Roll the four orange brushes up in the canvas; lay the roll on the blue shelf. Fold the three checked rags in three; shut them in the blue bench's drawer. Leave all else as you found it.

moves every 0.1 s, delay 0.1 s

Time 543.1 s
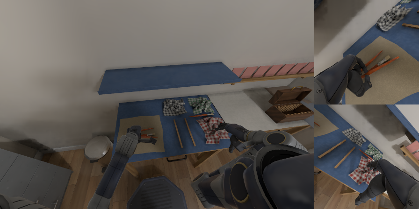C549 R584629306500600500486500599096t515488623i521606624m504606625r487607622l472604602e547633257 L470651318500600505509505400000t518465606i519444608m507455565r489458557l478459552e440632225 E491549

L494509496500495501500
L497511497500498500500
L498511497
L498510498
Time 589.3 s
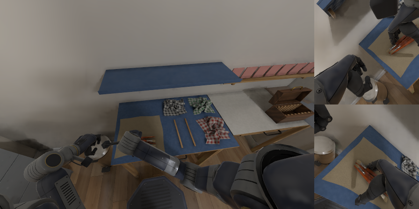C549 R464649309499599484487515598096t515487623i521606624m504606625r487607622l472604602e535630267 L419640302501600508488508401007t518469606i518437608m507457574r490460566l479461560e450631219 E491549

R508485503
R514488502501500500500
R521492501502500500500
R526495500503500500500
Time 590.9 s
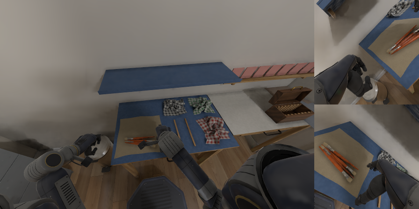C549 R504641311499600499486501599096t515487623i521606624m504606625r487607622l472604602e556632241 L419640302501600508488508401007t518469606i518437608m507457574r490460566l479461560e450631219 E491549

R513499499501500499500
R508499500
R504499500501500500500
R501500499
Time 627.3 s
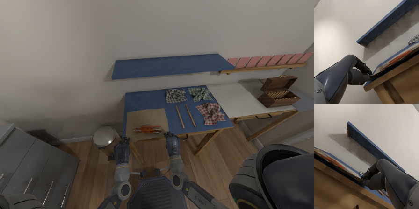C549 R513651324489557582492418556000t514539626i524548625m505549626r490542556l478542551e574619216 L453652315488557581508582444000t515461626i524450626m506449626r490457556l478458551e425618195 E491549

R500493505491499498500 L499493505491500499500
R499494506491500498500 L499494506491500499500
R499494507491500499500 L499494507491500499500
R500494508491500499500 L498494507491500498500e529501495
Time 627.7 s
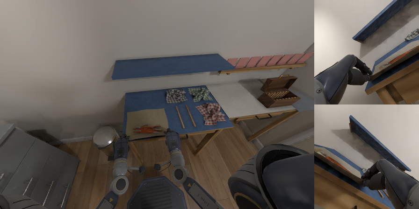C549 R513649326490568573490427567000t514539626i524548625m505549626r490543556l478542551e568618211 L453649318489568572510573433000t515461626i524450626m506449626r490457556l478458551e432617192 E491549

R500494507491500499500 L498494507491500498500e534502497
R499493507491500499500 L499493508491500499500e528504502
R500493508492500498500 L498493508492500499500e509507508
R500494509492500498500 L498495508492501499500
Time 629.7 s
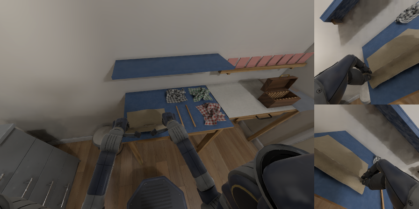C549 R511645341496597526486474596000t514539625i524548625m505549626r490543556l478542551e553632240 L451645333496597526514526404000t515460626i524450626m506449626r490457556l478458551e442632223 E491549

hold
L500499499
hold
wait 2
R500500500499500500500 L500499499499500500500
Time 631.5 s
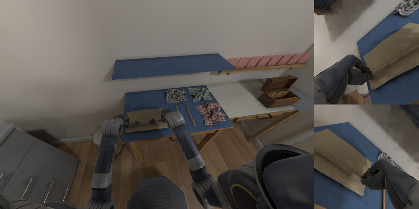C549 R510648347500600505485495599000t515539625i524548625m505549626r490543556l478542551e547633257 L450648339499600505514505401000t515460625i524450626m506449626r490457556l478458551e446633241 E491549

R499502506494500499500 L499502506495500499500
R499503506494500500500 L499503505495500499500
R499504505494500500500 L499504505494500499500
R499504505495500499500 L499504505494500500500
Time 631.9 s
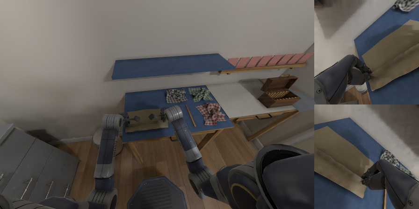C549 R509649350500600495486505599000t515540625i524548625m505549626r490543556l478542551e545632264 L449649341501600496514496401000t515460625i524450626m506449626r490457556l478458551e447632248 E491549

R499504505495500499500 L499504506495500500500
R500505505495500499500 L499505506495500499500
R500504505495500499500 L499505505494500499500
R499503505495500499500 L500503504495500499500
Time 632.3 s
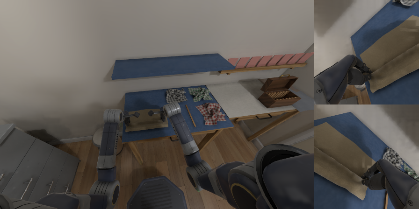C549 R509652352502599488486513598000t515540625i524548625m505549626r490543556l478542551e543630269 L449652343502599487514487402000t515460625i524450626m506449626r490457556l478458551e448630254 E491549

R500503503496500499500 L500502503497500499500
R500502502498500500500 L499502502498500500500
R500501501499500500500
hold
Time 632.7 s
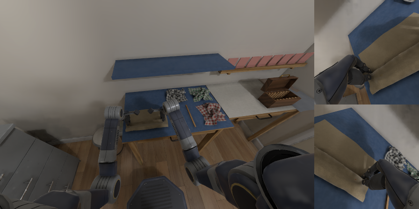C549 R509653353503599483486517598000t515540625i524548625m505549626r490543556l478542551e543630272 L449653345502599483514483402000t515460625i524450626m506449626r490457556l478458551e448630257 E491549

hold
L500500500i497509497m499508496
R500500500t501511496i499500500m501498497r500499502l500499501 L500501501t501490496i499503499m500502498r500501502l500501501
R500501501t501496499i501511502m502511500r500498506l501499503 Lt500504499i500490501m500491499r500502506l501502505
R500501501t500486499i501517501m501519499r500497507l501498507 L500500501t500515499i500485500m500485500r500501506
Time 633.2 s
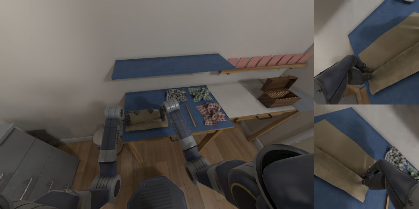C549 R509653354503598483486517597000t515540625i524550626m505550626r490542557l478541552e542629273 L449653345502599483514483402000t515460625i525449626m507448626r490457557l478459552e448630257 E491549

R500500501t500483499i499519499m501519499r500499507l501498506 L500500502t500517499i500483500m500483499r500501504l500501503
R500499502t500487500i499513498m500511499 L499499502i499488499m500489500r500500502l500500502
R500499502t500495500r500500502l500500502 L499499501t500505500m500496500r500500502
R499499502i500501500r500500502 L500499501r500500502l500500502
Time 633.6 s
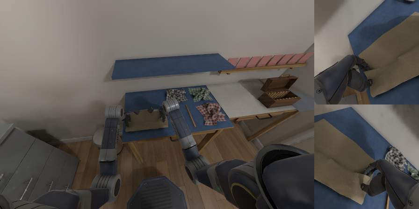C549 R509653355503599483486517597030t515524624i524569625m506570625r490540565l479539558e542629273 L449653346502599483514483402030t515476624i524432625m507430625r490459562l478461556e448629258 E491549

R499499501l500500501 L500499502r500500502
R500499501 L500499502r500500502l500500502
R500499502 L500499501
R500499502 L500499501r500501501l501500501
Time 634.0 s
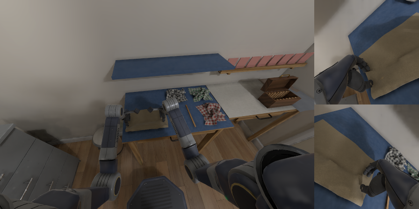C549 R509653356503598483486517597030t515524624i524569625m506570625r490540566l479539559e542629274 L448653347502599483514483402031t515476624i523430625m507431625r490459565l478461558e448629259 E491549

R499498502 L500499502
R499498503 L499499503r500501501
R499498504 L499498504
R500498504 L500498504
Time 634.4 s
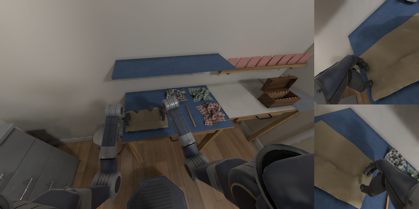C549 R508653357503599483486517597030t515524624i524569625m506570625r490540566l479539559e541628276 L448653349502599483514483402031t515476624i523430625m507431625r490460566l479461559e448629261 E491549

R500498503 L500498503
R499498503 L499498503
R499498503 L499498504
R500499503 L500498504
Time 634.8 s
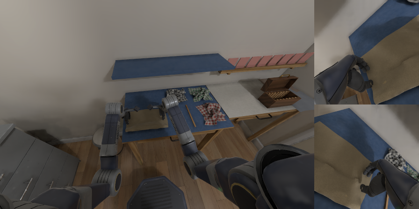C549 R508652359503599483486517597030t515524624i524569625m506570625r490540566l479539559e541627278 L448652351502599483514483402031t515476624i523430625m507431625r490460566l479461559e449628262 E491549

R500497503 L500497502
R500495502 L500496501
R500494501 L500494501
R500494501 L500494501
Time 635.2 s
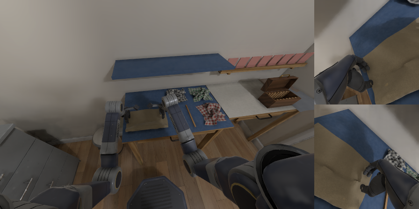C549 R508651361503598483486517597030t515524624i524569625m506570625r490540566l479539559e541627279 L448651352502599483514483402031t515476624i523430625m507431625r490460566l479461559e449627264 E491549

R499495501 L500494502
R500495501 L500494501
R500492498503500501500 L500493497503500500500
R501489494506500501500 L500490494506500501500
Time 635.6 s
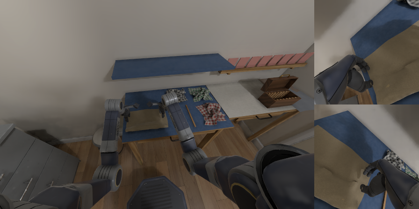C549 R508649361503599484486517598030t515524624i524569625m506570625r490540566l479539559e540627279 L448648353502599484514484402031t515476624i523430625m507431625r490460566l479461559e449627264 E491549

R501488492507500501500 L501488492507500501500
R501488492508500501500 L502488493507500501500
R501489493508500501500 L501489493507500501500
R501490494507500501500 L501490493507500501500
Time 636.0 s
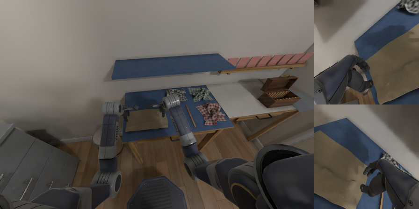C549 R508643359501600495485505599030t515524624i524569625m506570625r490540566l479539560e542629274 L448644351501600495514495401031t515476624i523430625m507431625r490460566l479461559e448629259 E491549

R501494496 L501494496
hold
L500499500500500500500
hold
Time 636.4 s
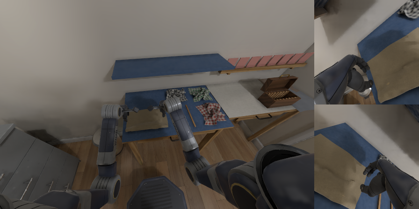C549 R508642358500600500485500599030t515524624i524569625m506570625r490540566l479539560e543630272 L448642350500600500514500401031t515476624i523430625m507431625r490460566l479461559e448630257 E491549

R500499499
Lt500503501i500495502m500498501r500500501
Lt500514502i500484503m499489502r500502512l501502505
Lt500526500i499472500m499480502r498488541l500500526
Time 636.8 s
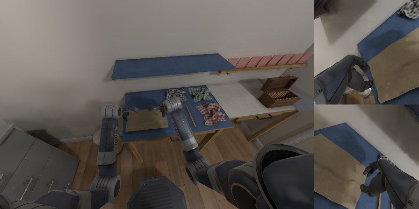C549 R508641358500600500486500599030t515524624i524569625m506570625r490540566l479539560e543630272 L448641350500600500514500401035t515478625i523427627m507429626r490460567l479461559e448630257 E491549

L500500499t500530498i498472497m498469499r497461553l497477546
Lt500522497i498483497r497436539l492442538
Li499491498m499484498r500453515l492443517
Li499497499r501476500l497464498
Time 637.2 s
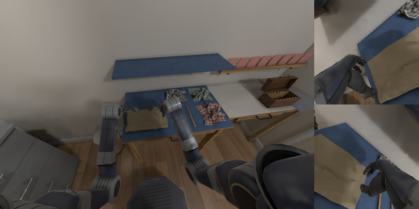C549 R508641358500600500485500599030t515524624i524569625m506570625r490540566l479539560e543630272 L448641349500600500514500401096t515510624i522397625m505398626r487412624l474423609e448630257 E491549

Lr500488497l500485495
hold
Rt500496501i500506501m500502501r500500501 Ll500495497
Rt500485502i499518502m500511502r500498511l501498505 Lr500498500
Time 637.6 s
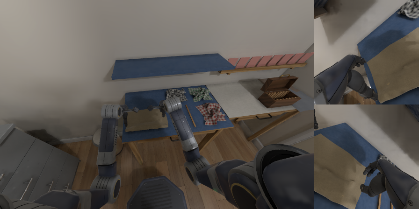C549 R508641358500600500485500599032t515523624i524570626m506570625r490540567l479539560e543630272 L448641349500600500514500401096t515512623i521395624m504394626r487394621l472398603e448630257 E491549

Rt500474501i498525501m499524502r498512541l501500525
Rt501473499i497529498m498530500r496539553l497524545
Rt500478497m498524499r497565539l492559538
Rm499513498r499555513l492562515
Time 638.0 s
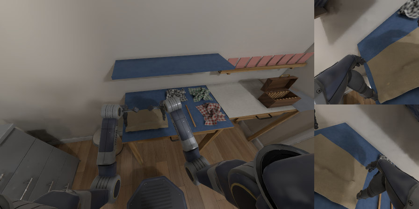C549 R508642358500600500485500599094t515493625i521603625m505601627r487577622l475563607e543630272 L448641349500600500514500401096t515512623i521394624m504394626r487393622l473399604e448630257 E491549

Rr501525501l496536498
Ri500501500r501510498l500512495
Rl501505497
hold
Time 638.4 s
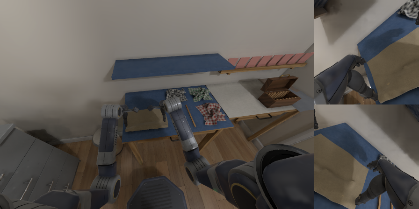C549 R508641358500600500485500599096t515488623i521606624m504606625r488606622l473600605e543630272 L448641349500600500514500401096t515512623i521394624m504394626r487393622l473399604e448630257 E491549

hold
Rl499504498
Rl499504498
hold
hold
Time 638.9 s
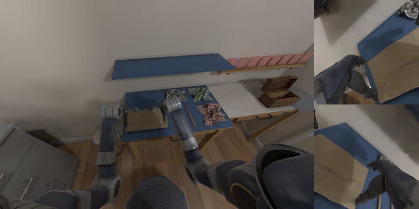C549 R508642358500600500485500599096t515488623i521606624m504606625r488607622l472604603e543630272 L448641349500600500514500401096t515512623i521394624m504394626r487393622l473399604e448630257 E491549

R500500498t500510501i500491501m500495500r500495500l500496502 L501499498t500496501i500509501m500505500r500505500l499505503
R499500497501499501500t500517501i500484501m500488500r500488500l500491505 L502500498t500489501i500516501m500512500r500512500l499511505
R497500496t500515501i500486501m500488500r500488500 L503500497501501499500t500487501i500514501r500512500l500511504
R497500495500499502500t500506500i500495500m500488500r500488500l500494503 L505501495501501498500t500488500i500505500m499511500r500512500l500505502
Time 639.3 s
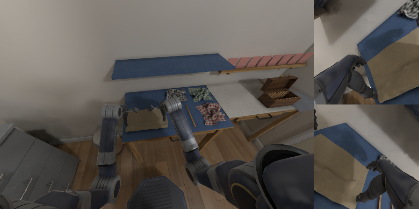C549 R508642358500600500485500599086t515497624i521596625m504600625r488601622l472600605e543630271 L449642349500600500514500401090t515507624i521404625m505399626r488399622l472405607e448630257 E491549

R496501493499499503500t500505500i500495500m500495500r500495500l501492503 L507501494501501497500m499505500r500505500
R495501491500499503500t500503500m500495500r500495500l500497501 L509501494501502497500i500505500m500501500r500506500l499499499
R494501490500498503500t500504500i500499500m500499500r500496500l500496501 L509501494501502497500t500497500i500503500m500503500r500503500
R493502490500498504500t500508500i500498500m500498500 L509502493501502497500t500497500i500501500m500501500r500503500
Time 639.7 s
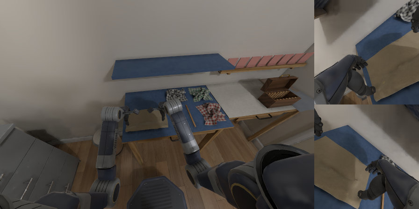C549 R506642355495600500483499599066t515507624i521587625m504589625r488589622l472591609e543631268 L452642347504600501512501401070t515495624i521412625m504408626r488411622l472412609e448631253 E491549

R493502490500498504500t500502500i500499500 L510501492501502496500t500492500i500501500m500503500l500499500
R493501490500498504500t500498500m500498500 L510501492501502496500t500499500i500501500m500500499r500501500
R494502490500498503500 L510502493501502497500t500496500i500504500m500502500
R494502490500498503500 L510502493501502497500t500503500i500501500m500503500
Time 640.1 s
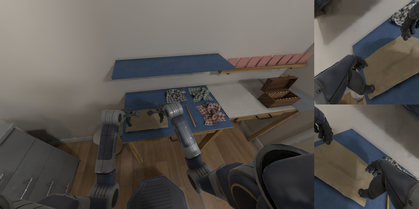C549 R502643351490599500480498598063t515509624i521586625m504587625r488587622l472589609e545632264 L457643344510599503509502400063t515490624i521414625m504411625r488413622l472411609e447632249 E491549

R494502490500498504500 L510502493501502496500i500499500
R494502491500498504500 L510502493501502496500
R493502491500498504500 L509502492501502497500
R493502490500498504500 L510501493501502497500
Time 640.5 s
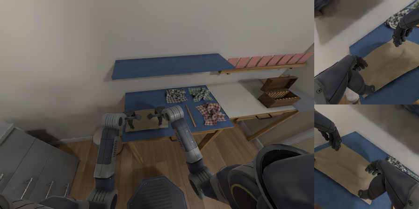C549 R499644347485599499477497597064t515508624i521586625m504587625r488587622l472589609e545632262 L461644342515599503506503400063t515492624i521414625m504414625r488413622l472411609e447632246 E491549

R494502490500498503500 L509502493501502496500
R495503491500498503500 L508503493501502496500
R496505493500498503500 L507505495
R497507495 L506507496501501498500
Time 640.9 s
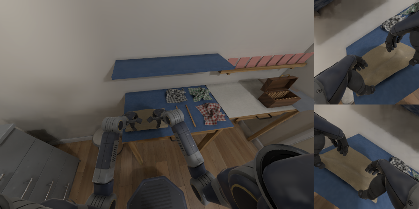C549 R496646343479598499474496597064t515508624i521586625m504587625r488587622l472589609e547633257 L465646339521598504503504400064t515493624i521414625m504414625r488413622l472411609e446633241 E491549

R498509497 L503508497
R499510498500500501500 L501510498
R500510498 L501511499
R501509499 L500510499
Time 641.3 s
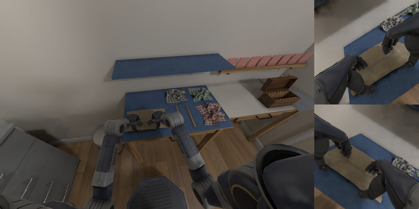C549 R495650342478597498474496596064t515508624i521586625m504587625r488587622l472589609e548633254 L467650338522597505502504400064t515493624i521414625m504414625r488413622l472411609e445633238 E491549

R500508500 L500508499
R500507500 L500507499
R500504499 L500505499
R500502499 L500502499
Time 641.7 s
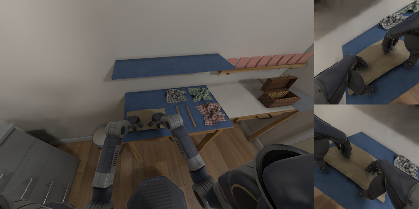C549 R495653342478597498474496596064t515508624i521586625m504587625r488587622l472589609e548633253 L467653338522597505502504400064t515493624i521414625m504414625r488413622l472411609e445633237 E491549

hold
hold
hold
Rt500508500i500492500m500492500r500492500l500490500 Lt500491500i500508500m500508500r500508500l500509500
R501500498t500512500i500488500m500488500r500488500l500487500 L500500499t500488500i500512500m500512500r500512500l500513500
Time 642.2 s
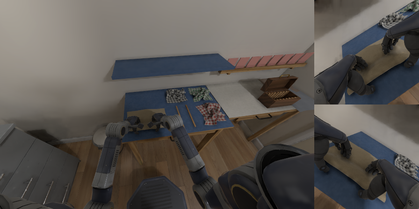C549 R495654342478597498474496596061t515509624i521584626m504585625r488585622l472586609e548633253 L467654338522597505502505400060t515491624i521415626m504416625r488415622l472414609e445633237 E491549

Rt500512500i500488500m500488500r500488500l500488500 L500500498t500488500i500512500m500512500r500512500l500511500
R500500498501500500500t500510500i500495500m500489500l500495500 Lt500490500i500510500r500510500l500504500
R500500498t500502500i500495500m500495500r500495500l500495500 L501500498t500497500i500502500m500501500l500505500
R500500497t500503500i500496500m500496500r500496500 L501500497501500500500i500503500m500503500r500503500l500503500
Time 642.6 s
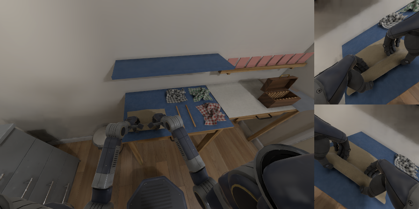C549 R495654342478597499474495596036t515521624i521573626m505572626r488573622l472575609e548633252 L467654338522597505502505400036t515478624i521428626m504427625r488428622l472424609e445633236 E491549

Rt500501500i500499500m499499500r500494500l500495500 Lt500500499m500501500r500505500l500506500
R500499498t500506499i500498499m500497499r500494500l500495500 L500499498t500495499i500505499m500502499l500505500
R500500498t501511498i500495499m500496499r500495500l500495500 L500499498t501490498i500506499m500503499r500504500l500505500
R500500498501500500500t501511498i500494499m500496499 L500500498t501489498i500506498
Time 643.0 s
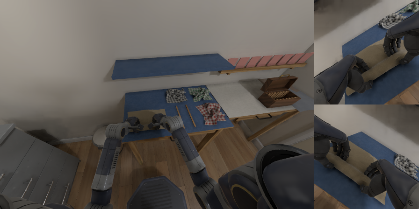C549 R495654341478597499474495596028t515526624i521569625m504569625r488566622l472568609e549633252 L467654337522597506502506400029t515475623i521432625m504429625r488433622l472432609e445633235 E491549

R501499498m500497499r500497500 L500500498i500505499m500503500r500502500
R501500498t500504499m500497500l501498500 L501500498501500500500i500506499l501501500
R500501498t500501500i500499500r500496500 Lt500495500i500505500r500503500
Rt500499500i500501500l500498500 Lt500498500i500504500l500502500
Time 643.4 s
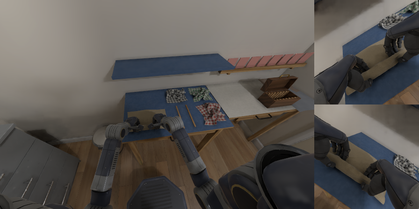C549 R496654341478597500474494596022t516530623i521565624m504568625r488565622l472565609e549633251 L467654337522597507503507400025t516472623i521432625m504431625r488434622l472433609e445633235 E491549

Ri500501501r500498499 Lt500497500i500504499m500502500r500503499
Rt500499501r500498499l500499500 Lt500498500i500504499r500504499l500502500
Lt500499500i500503500
Rr500499500l500499500 Lt500499500l500501500
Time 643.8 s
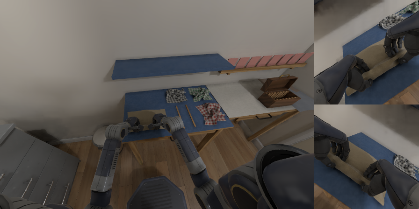C549 R496654341478597500474493596025t516526624i521566625m504567625r488564622l472564609e549633251 L467654337522597507503507400025t516474624i521434625m504433625r487436622l472436609e445633235 E491549

Rm500498500l500498500 Ll500501500
Lt500498500r500503500l500501500
Ll500501500
Ri500499500m500498500 Lt500498500l500501500
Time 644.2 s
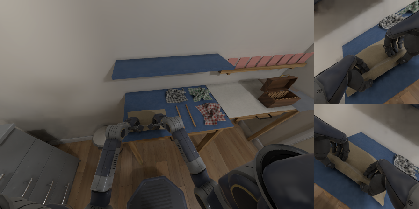C549 R496654341478597500474494596025t516526625i521566625m504566625r488564622l472562609e549633251 L467654337522597507502507400026t515475625i521434626m504433625r487437622l472437609e445633235 E491549

hold
hold
Rt500504499i500499500m500497500 L500500498t500496499i500503499m500501500
R500501498t500508498i500497499m500496499l500499500 Lt500491498i500505499m500502500
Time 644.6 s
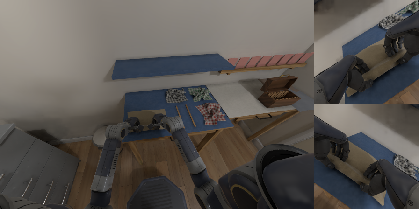C549 R495654341478597500474494596025t516526625i521565625m504566626r488563622l472562609e549633251 L467654336522597507502506400026t515475625i521434625m504434625r487438622l472437609e444633234 E491549

R501501497t500510498i500496499m500495499r500499500 L500500498
L500499498t500491498
R500501497 Lr500503499l500501500
Rt500506499i500498500m500495499r500499500l500499500 L500500498i500505499m500501500
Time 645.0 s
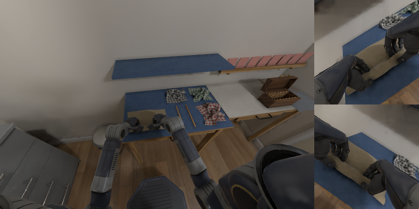C549 R496653340478597500474493596016t515532624i521561624m504565626r488562622l472561609e549633251 L467654336522597507502506400022t516472624i521435625m504435625r487438622l472438609e444633234 E491549

hold
Rt500505499m500496499r500499500 Lt499495499m500501500
Rt500506499i500498500m500495499r500499500l500499500 Lt499493499i500504499m500502500r501503499
Ll500501500
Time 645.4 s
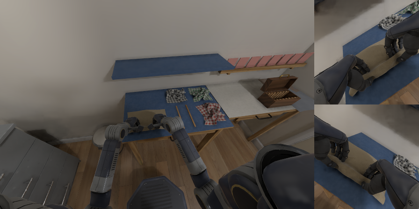C549 R496653340478597500474493596014t515533624i521560625m504563625r488561622l472560609e549633251 L467653336522597507502507400019t516470624i521437625m504436625r487438622l472438609e444633234 E491549

Rt500506498i500497499r500499500l500498500 Li500505499
Rt500507498m500494499 Lt499492498m500502499r500504500l500502500
Rr500499499
L500503499t499495499r500501500
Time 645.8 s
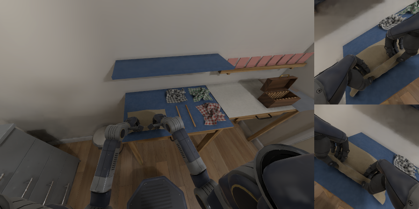C549 R495653340478597500474494596011t515534624i521560625m504559625r488560621l472558609e549633251 L467653336522597507502507400015t516468624i521439625m504437625r487441622l472440609e444633235 E491549

Lr500502499
Lr500502499
Ri500497499r500501500l501499500 Lm500501500
hold
